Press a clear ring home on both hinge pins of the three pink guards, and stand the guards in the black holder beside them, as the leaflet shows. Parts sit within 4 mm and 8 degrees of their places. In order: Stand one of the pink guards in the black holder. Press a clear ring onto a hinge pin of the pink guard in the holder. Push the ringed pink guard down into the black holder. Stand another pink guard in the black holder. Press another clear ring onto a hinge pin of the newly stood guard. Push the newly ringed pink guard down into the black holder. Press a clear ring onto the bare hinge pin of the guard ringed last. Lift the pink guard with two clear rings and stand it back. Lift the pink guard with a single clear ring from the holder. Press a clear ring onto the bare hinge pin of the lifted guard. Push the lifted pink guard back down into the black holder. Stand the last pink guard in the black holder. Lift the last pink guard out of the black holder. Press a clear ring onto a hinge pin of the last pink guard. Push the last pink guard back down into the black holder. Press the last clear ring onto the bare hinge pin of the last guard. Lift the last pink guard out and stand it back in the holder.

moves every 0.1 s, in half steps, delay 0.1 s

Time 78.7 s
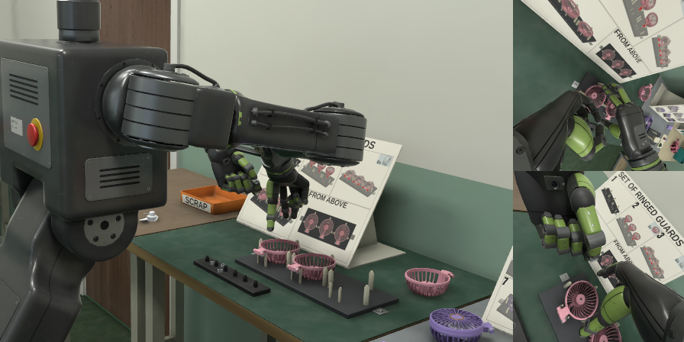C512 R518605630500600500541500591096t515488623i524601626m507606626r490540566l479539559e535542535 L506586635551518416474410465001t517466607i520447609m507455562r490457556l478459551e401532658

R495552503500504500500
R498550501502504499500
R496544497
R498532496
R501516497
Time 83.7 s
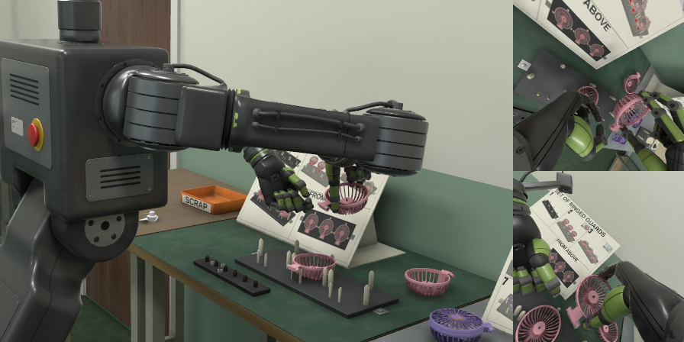C512 R550583607514595529551468580083t514497625i523596627m506595625r490543556l478542551e549537498 L532588608551519416474410464001t518467607i521447608m507455562r490457556l478459551e430530654

hold
hold
L510498485501502497500
L521498475499502494500
L520500473
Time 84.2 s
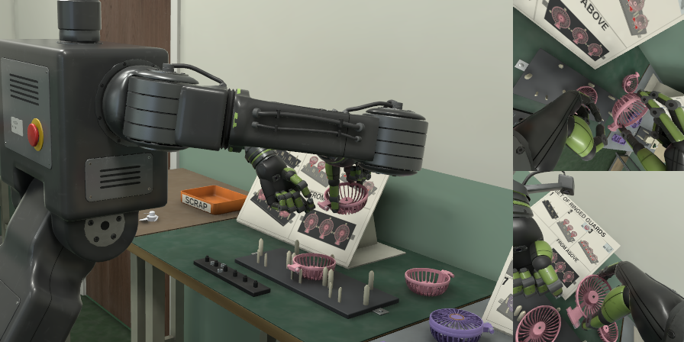C512 R549583607514595529551468580083t514497625i523596627m506595625r490543556l478542551e549537498 L533588608550518416473410465001t518467607i521447608m507455562r490457556l478459551e431531653

L512498480
L505498488499500498500
hold
L497498499
hold
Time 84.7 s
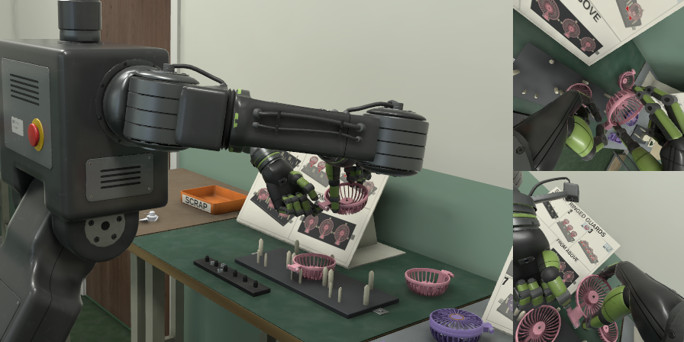C512 R550583607514595529551468580083t514497625i523596627m506595625r490543556l478542551e549537498 L537589604550516415471411466001t518467607i521447608m507455562r490457556l478459551e434532652

hold
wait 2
L499496498500502500500
L500496496498502501500
L501498493
L502500492
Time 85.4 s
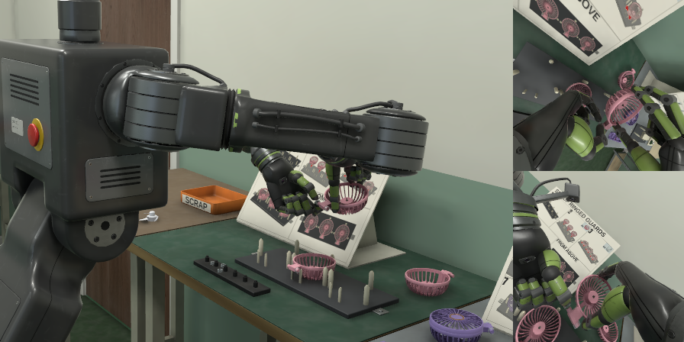C512 R550583607514595529551468580083t514497625i523596627m506595625r490543556l478542551e549537498 L537588603550515414471410467001t518467607i521447608m507455562r490457556l478459551e434533652

Rt501533501i499487502 L502500492
hold
L500498496
hold
hold
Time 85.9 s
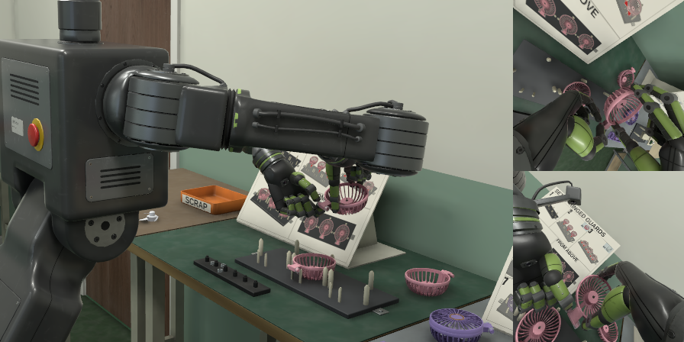C512 R550583607514595529551468580084t514497625i523596627m506595625r490543556l478542551e549537498 L537589602549515414471410467001t518467607i521447608m507455562r490457556l478459551e436533652

hold
L502498495499496498500t501493496i500509494
L503500489495494496500i500510494
L505500484493494495500t501493495
L505500484494494497500i499510493
Rt506533501m501478498 L507500483499494494500
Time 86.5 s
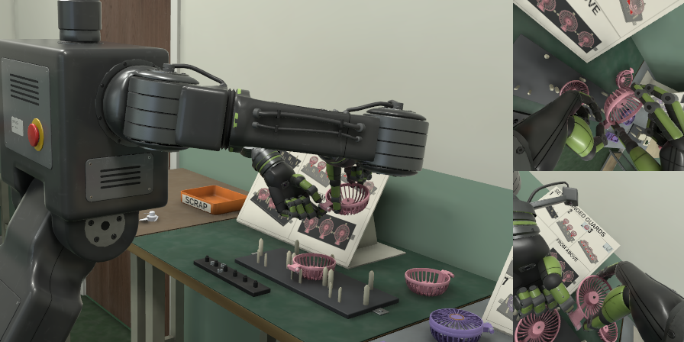C512 R550583607514595529551468580084t511497625i523596627m506595625r490543556l478542551e549537498 L538589601552513416470410468001t518467607i522447608m507455562r490457556l478459551e436534651

L507500483501496490500
Rt511533501i498489501 L507498483506500485500
Rt514534501m499478498 L505498484509502484500
Rt516535502 L505498484509502486500
L505498484
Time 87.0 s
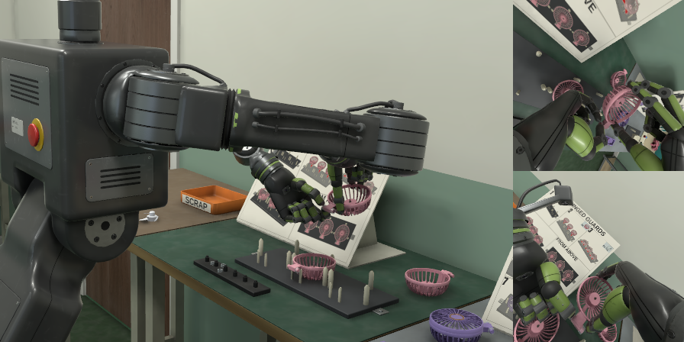C512 R550584607515595528550468580083t506496624i524593628m507594625r490543556l478542551e549536498 L540590599556508418462414465001t518466607i521447608m507455562r490457556l478459551e437534651

Rt518536502i497492501 L505498484494500510500e519494492
Rt520536502 L504498482486500524500
L502496483482498530500
Rt522536501m499479498 L502496483483498527500
L503494485495502507500
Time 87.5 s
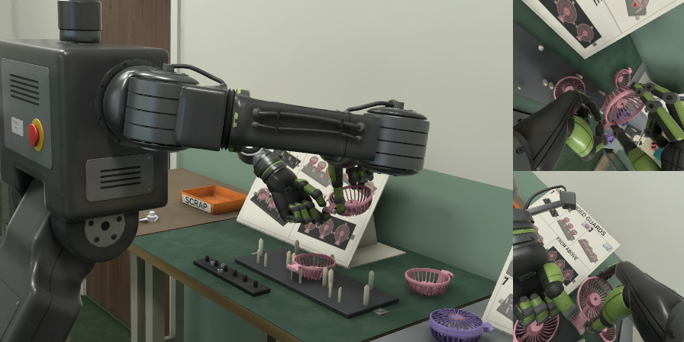C512 R551584606515595528550468581083t507495624i522593628m507594625r490543556l478542551e549536497 L540590598557509418473408471001t518466606i521446608m507455562r490457556l478459551e439533650

Rt522537501 L503494485507504487500
L503494485509504486500
hold
Rt522537501m499479499 L503496485501502497500
hold
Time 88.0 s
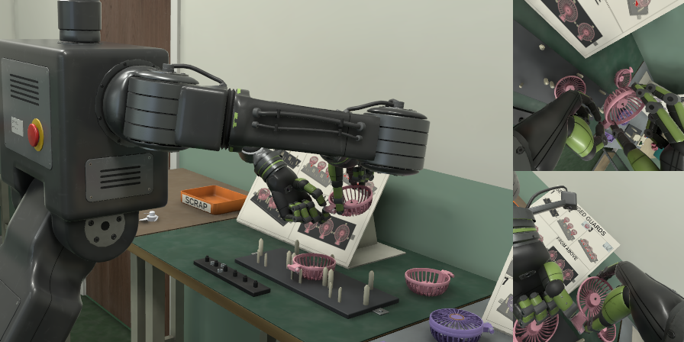C512 R551584606515595528549468581083t509495624i522593628m506594625r490543556l478542551e549536497 L540590598556509418471409471001t519466606i521446608m507455562r490457556l478459551e438533650

hold
L505496484509504488500
L505498484515504478500
L503496485505502493500
Rt522537501i498492501 L502496483490500515500
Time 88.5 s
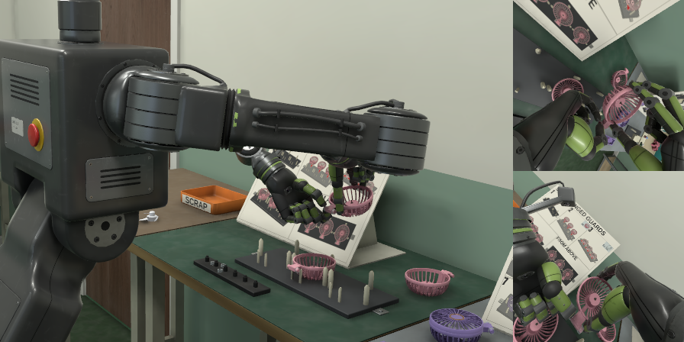C512 R551584606515595528549468581083t511495624i521593627m505594626r490543556l478542551e549536497 L541590598556509418466412467001t519466606i521446608m507455562r490457556l478459551e438533650

L502496483482498526500t501494498
R489494508 L502496483482500526500
L502496483495502507500
L505496484509504488500
L505496484510504485500
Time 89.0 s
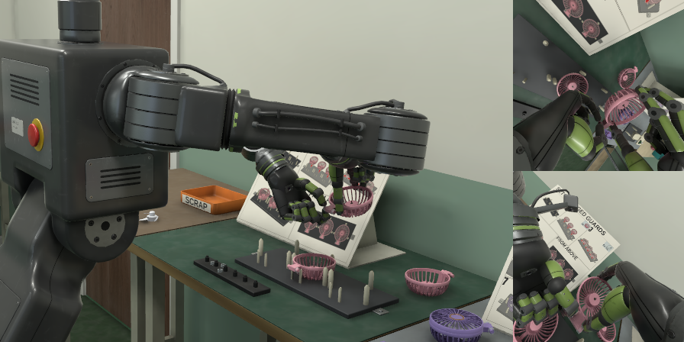C512 R551584606515595528549468581084t512495624i521593627m504593626r490543556l478542551e549536497 L540590598557509418477406474001t518466606i521446608m507455562r490457556l478459551e439534650

hold
hold
hold
L499496489
L496496493
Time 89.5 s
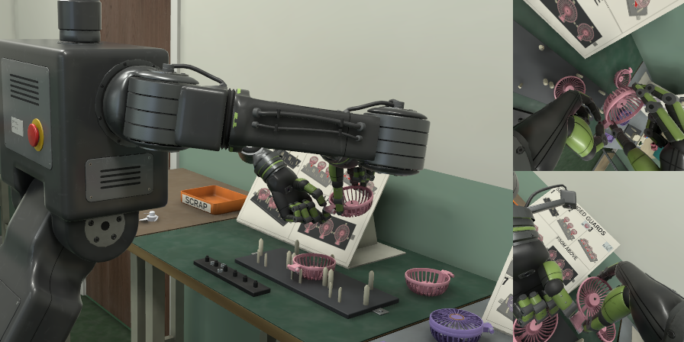C512 R551584606515595528549468581083t512495625i520593627m504593626r490543556l478542551e549536497 L541590598557509418471409470001t519466606i521446608m507455562r490457556l478459551e438534650

L494496497
L491496500
L492496502
Rt513537500i500491501m500481497 L492496502
Rt509536500 L492496502
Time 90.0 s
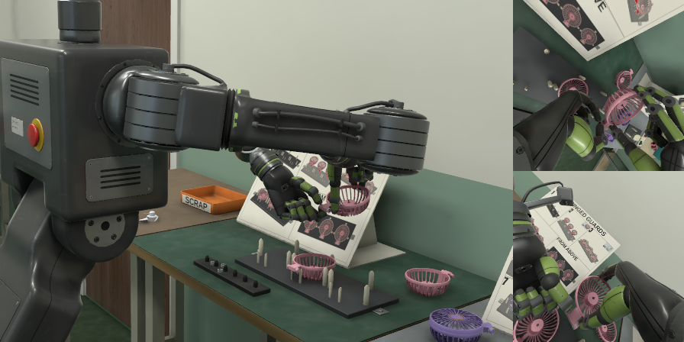C512 R550584606515595528549468581083t521495625i520594627m504593626r490543556l478542551e549536497 L538589601556509418471409470001t519466606i521446608m507455562r490457556l478459551e435534652

Rt505536500i500490501 L494496501
Rt501535501m501482498 L493498499
Rt499535501i501489502 L493498499
Rt497534501m502481498 L495498498
Rt495534501 L496498497
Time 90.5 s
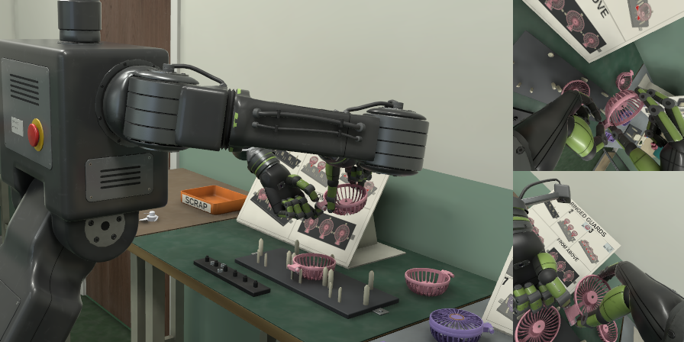C512 R550584607514595529550468581083t525497625i521595627m503593626r490543556l478542551e549537498 L537589603556508418470409471001t519466607i520447608m507455562r490457556l478459551e433535652

Rt494534501
Rt493534501i500488502
hold
Rt493534501i501488502
Rt493534500 L493498504t500495498i500509494
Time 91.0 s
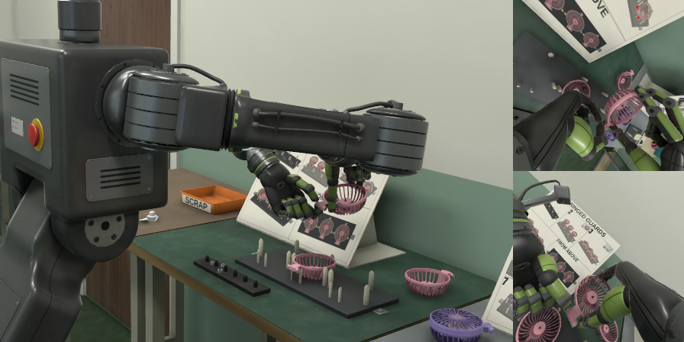C512 R549583607514595529550468580084t521496625i522596627m505594626r490543556l478542551e549537498 L537589602556509417470409471001t519467607i520447609m507455562r490457556l478459551e433535652

L480496522t500498499i500503498e479502507
Rt492534500m501480497 L463494545504502500500t500501500i499498500e457500514
L444496555516510500500t499509500i498487503m500501503r500501502l500501501e448488517
R494500501 L429502554530518502500t499509502i499484502m500501506r500503503l501503503
R480506513496498502500 L417506549544524501500t499504500i498489500r500502506l500502505
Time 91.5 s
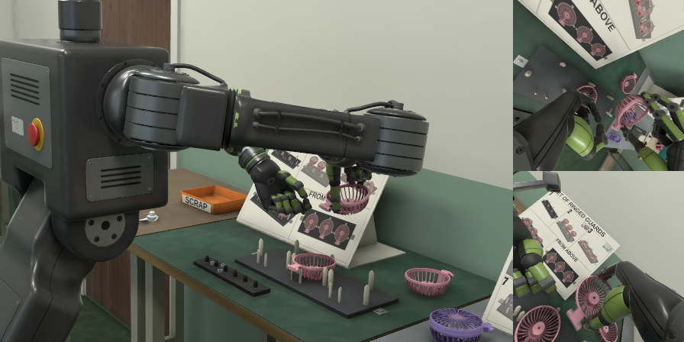C512 R550583607514595529551468580083t512497625i524596627m506595626r490543556l478542551e549537498 L530589610553513416470411467003t519468607i521446608m507455563r490457556l478459551e425534655

R464516526493498504500t502533501m500477498 L411510541553530501500t499500499m500500506r500501504
R448524539488496504500e490498565 L408512536556534504500i498499500m500500506r500500503l500500502
R439528547487494505500 L407514534559536504500m500501505r500500502l501500502
R434528551487494505500t503533501 L407514534558536503500i499500500r500500502
R430532551488496507500 L408514532558536503500r500500502e436486500
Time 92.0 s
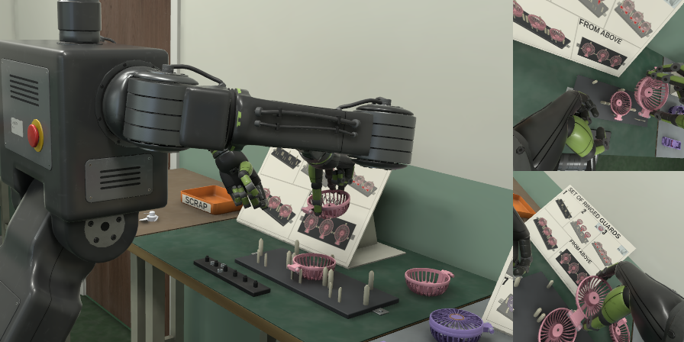C512 R539589615510597522549476584084t512497625i524596627m506595626r490543556l478542551e547537511 L505594623530554421458433438011t518472606i518435608m507456573r490460562l478461556e410522658

R430532551488496507500 L409516529559536504500m500500501r500500502l500500502e431506499
R433532552487494505500 L409516529561534503500r500500502e429514495
R442534545485492506500 L406518528560534502500r500500502e422516490
R455536534484492509500 L408518527558534503500l500500501e422522485
R476538518484494509500 L413518524556532502500e419526480
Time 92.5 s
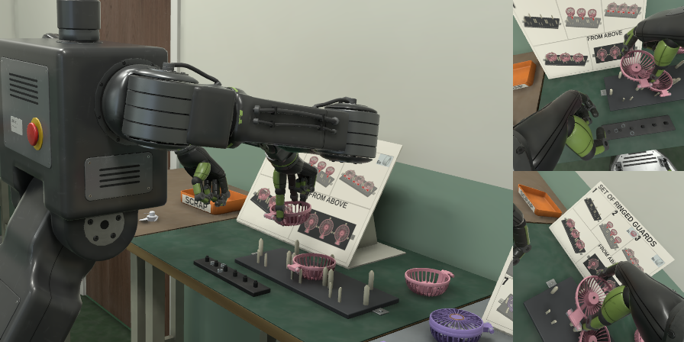C512 R521598629504599509545490589084t513497625i524596627m506595626r490543556l478542551e538540531 L479600634508590457437471428011t518472606i518435608m507457574r490460565l479461559e390523656

R490532507488494507500t502534501i498488502 L423514521551530502500e424524477
R498520501493496504500e490510507 L436514516542526502500e435524476
Re493502508 L450510513531518503500
R501496497500500500500 L473504508517510502500
hold
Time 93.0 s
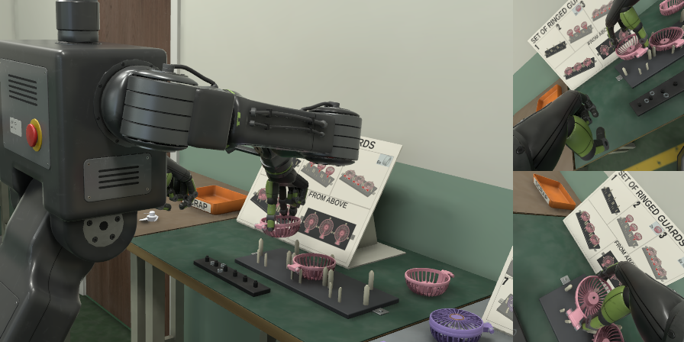C512 R518605632499600499542501591084t514496625i523596627m506595626r490543556l478542551e533542537 L460605641500600495421497438011t518472606i518435608m507457574r490460566l478461559e371529650

hold
L501498497
L500498496502500499500
hold
R500502496504502503500 L498498496500500500500
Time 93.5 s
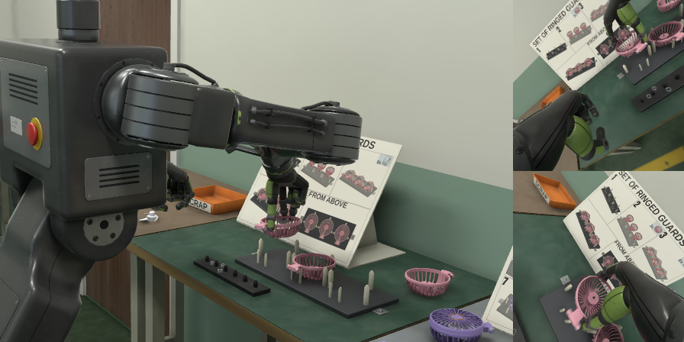C512 R518606632499600499542501591084t514496625i523596627m506595626r490543556l478542551e533542537 L458606643500600500420500440011t518472606i518435608m507457574r490460566l478461559e370529650

R500512496507502505500
R499524494509502509500
R501530493508502507500
R499534494506502503500
R500532496
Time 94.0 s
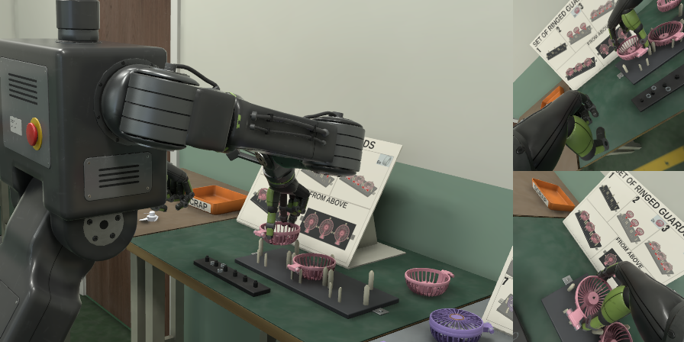C512 R517610632494600505543498590084t514496625i523596627m506595626r490543556l478542551e534547534 L458606643500600500420500440011t518472606i518435608m507457574r490460566l478461559e370529650

R499524498
hold
hold
hold
hold
R501498497
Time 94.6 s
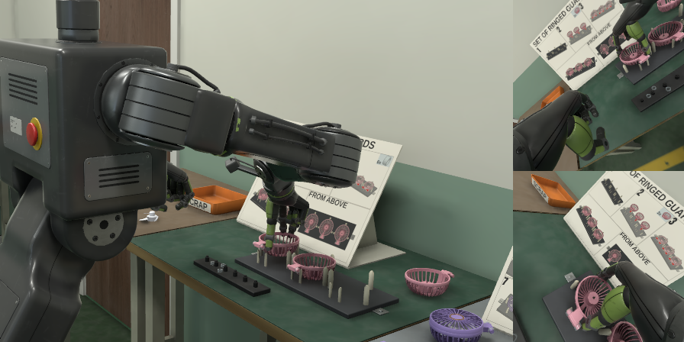C512 R517616632494600506544497590084t514496625i523596627m506595626r490543556l478542551e533550534 L458606643500600500420500440011t518472606i518435608m507457574r490460566l478461559e370529650

R501502497501500502500
R503506496
R503508496
R501508497
R498510496
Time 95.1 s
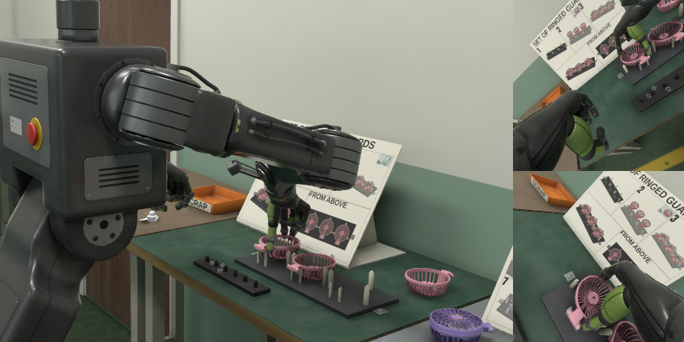C512 R518617632493600506544497590084t514496625i523596627m506595626r490543556l478542551e533551534 L458606643500600500420500440011t518472606i518435608m507457574r490460566l478461559e370529650

R498510496
R499510498
R499508498
R498508496e497498506
R499498498e498500501
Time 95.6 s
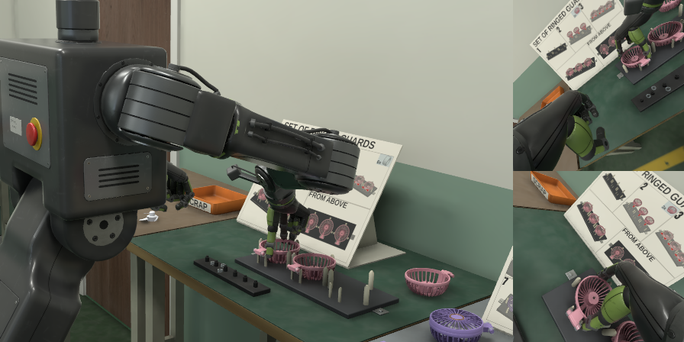C512 R518620632493600507544497590084t514496625i523596627m506594626r490543556l478542551e532553534 L458606642500600500420500440011t518472606i518435608m507457574r490460566l478461559e370529650

hold
hold
R500498496t500534501m501479498
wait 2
R498498496t500524502i499492501m500485499
R498498496500498500500t500507501i500498500m500495500
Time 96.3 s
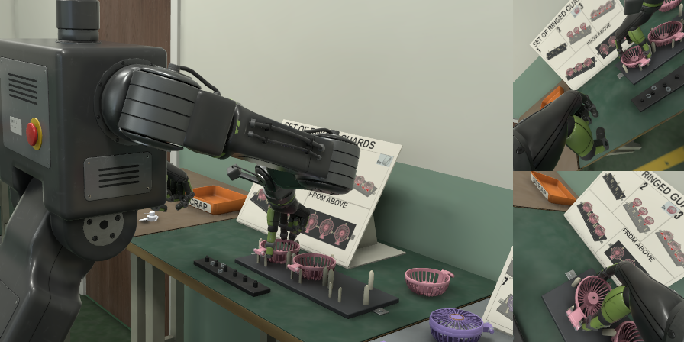C512 R518620632493600507544497590084t514496625i523596627m506594626r490543556l478542551e532553534 L458606643500600500420500440011t518472606i518435608m507457574r490460566l478461559e370529650

R499498498t500499500i500501500m500501500
R501498497500496500500t500497500i500502500m500504500
R502498499500492500500t500497499m500505500
R503496501500488500500m500504500
R501494502500486500500
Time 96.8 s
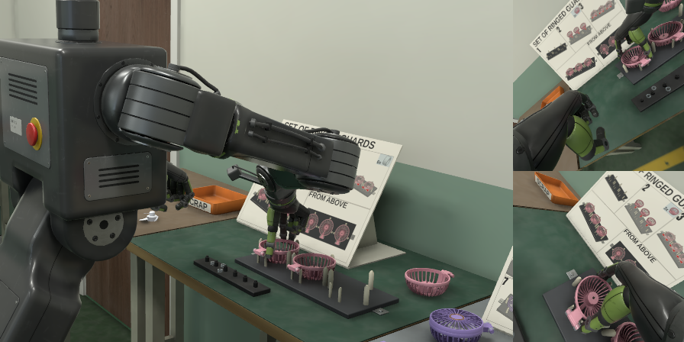C512 R518620632493600506541497591090t514492624i523597627m506598627r490543556l478542551e532553534 L458606643500600500420500440011t518472606i518435608m507457574r490460566l478461559e370529650

R500492500501486502500t500498500i500503500m500506500r500499502l500499501
R499488498501490502500t500498500i500505499r500498506l501498505
R501482497i500505498m500505499l500499504
R499472498t501499500i500505499r500499503l501498505
R499460498r500500502l500499504
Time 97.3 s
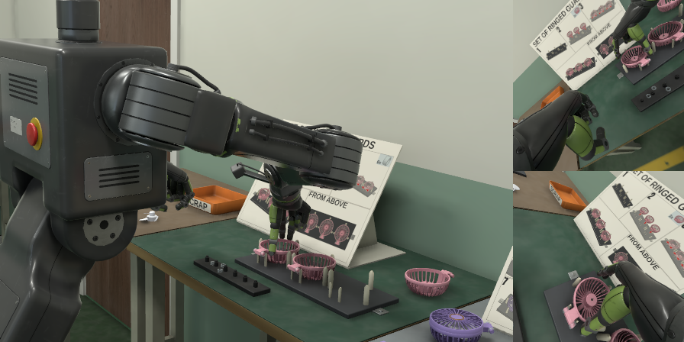C512 R518618632492599505531498595096t514489623i523601626m506605626r490541560l478541554e533551533 L458606643500600500420500440011t518472606i518435608m507457574r490460566l478461559e370529650

R501450497i500503499r500500502
R500448496t500499500r499500503l500500502
R498456496e507472501
R498468496r500500502l501500501
R501482497
